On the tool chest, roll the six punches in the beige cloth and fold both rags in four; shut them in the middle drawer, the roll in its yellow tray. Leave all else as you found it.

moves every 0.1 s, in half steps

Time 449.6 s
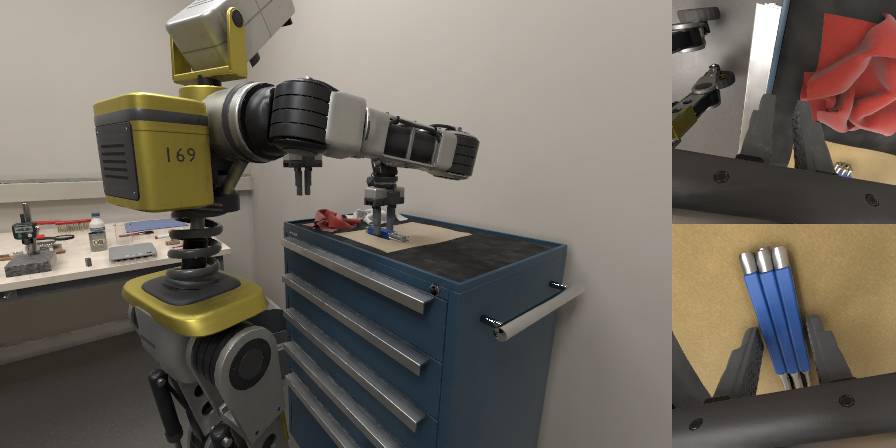C511 R534552474500600500582500557038e554499404 L474528496500600500582500557016e404476514

R500464500
R500468500
R500480500
hold
hold
hold
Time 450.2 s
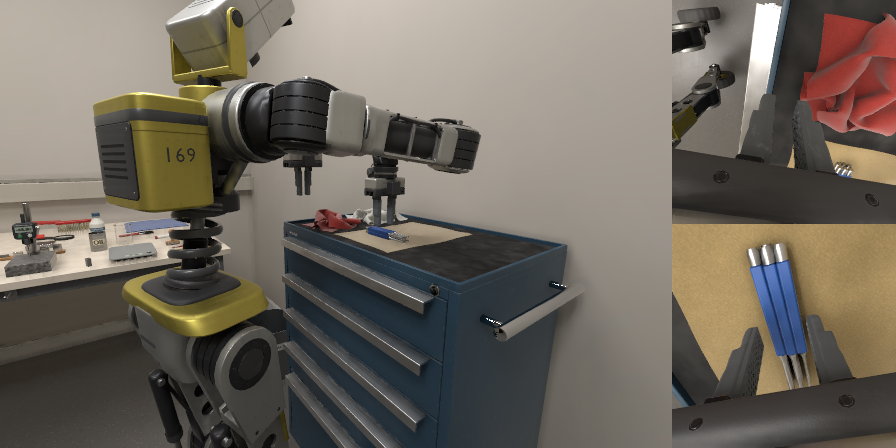C511 R534546474500600500582500557038e554496405 L474528496500600500582500557016e404476514

R499500469504500503488 L528512485496500497509
R498500440507500505500 L557524470491500496500
R501502425509500509500 L568528462490500494500
R500500426509500509500 L565528461492500493500
R498500427508500507500 L565528464492500493500
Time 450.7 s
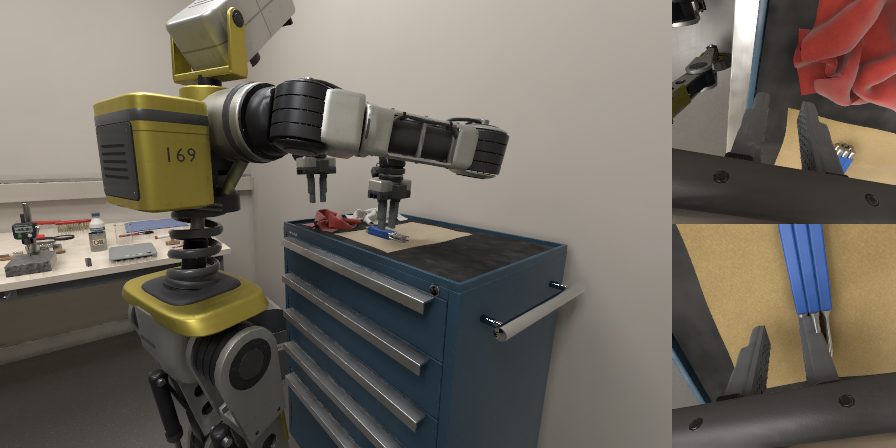C511 R534546459495600507582500557026e560497388 L487533489504600494582500557025e416480512

R499500428508500507500 L565528464489500492500
R500502428508500507500 L566526463489500492500
R499502433508500507500 L561528466492500493500
R496510454 L541540479495500496500
R493522479 L519550492
